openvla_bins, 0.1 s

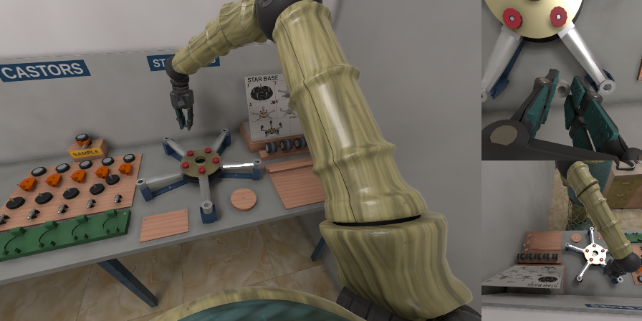R -243 -165 866, -5 74 67, -99 -10 3, 20. Base. Head -24 42. Camera 624, 0 -75 -66

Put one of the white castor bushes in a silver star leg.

110 124 131 128 120 119 25 128 128 128 128 128
